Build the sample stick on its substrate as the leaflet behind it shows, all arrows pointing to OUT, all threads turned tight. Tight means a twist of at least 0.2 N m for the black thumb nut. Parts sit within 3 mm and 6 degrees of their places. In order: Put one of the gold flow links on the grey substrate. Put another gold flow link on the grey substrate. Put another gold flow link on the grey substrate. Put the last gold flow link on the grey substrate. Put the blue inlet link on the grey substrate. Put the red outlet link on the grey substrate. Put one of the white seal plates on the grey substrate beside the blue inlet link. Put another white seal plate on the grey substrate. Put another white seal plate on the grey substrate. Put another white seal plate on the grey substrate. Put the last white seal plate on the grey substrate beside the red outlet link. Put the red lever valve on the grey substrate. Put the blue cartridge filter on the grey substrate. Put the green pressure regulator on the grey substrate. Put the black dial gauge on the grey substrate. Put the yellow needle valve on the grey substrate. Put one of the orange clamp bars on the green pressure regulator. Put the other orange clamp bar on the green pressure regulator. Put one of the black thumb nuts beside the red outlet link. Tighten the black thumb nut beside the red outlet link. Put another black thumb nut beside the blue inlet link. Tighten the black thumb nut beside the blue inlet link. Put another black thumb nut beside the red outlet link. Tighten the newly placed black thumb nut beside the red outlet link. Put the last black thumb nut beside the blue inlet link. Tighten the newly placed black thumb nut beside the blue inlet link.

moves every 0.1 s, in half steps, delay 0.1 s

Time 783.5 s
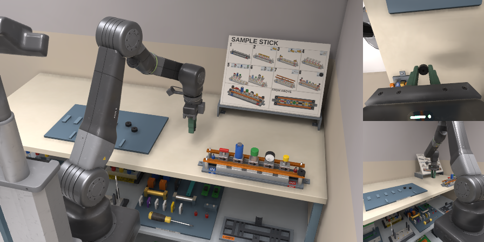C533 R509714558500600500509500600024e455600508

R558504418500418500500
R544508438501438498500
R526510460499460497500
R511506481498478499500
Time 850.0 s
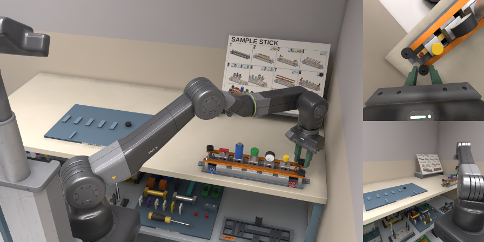C533 R601721518500600500424500565031e511644501

R496496500502390501500
R497496498502390501500
R499498497501392498500
R498498499501392498500
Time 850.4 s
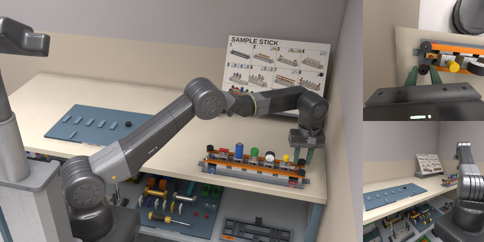C533 R601721518500600500400500498031e512644501

R497498498500390500500
R497498498500390500500
R497498498500392500500
R498496499500392500500
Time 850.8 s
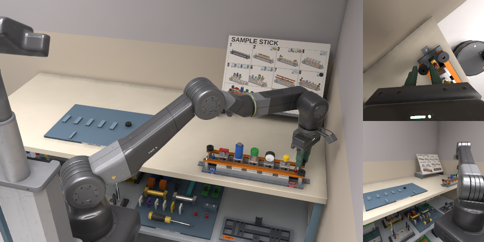C533 R601721518500600500435500424031e511644501

R498498499500390500500
R497498498500390500500
R497498498500392500500
R498498499501392498500
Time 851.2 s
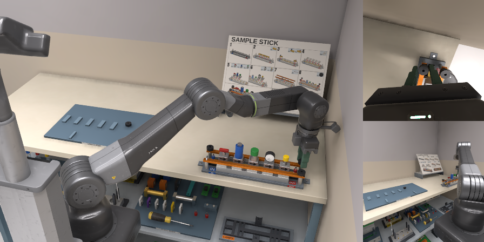C533 R601721518500600500512500401031e511644501

R498498499501390498500
R497496498500390500500
R497498498498392499500
R498500499500392500500
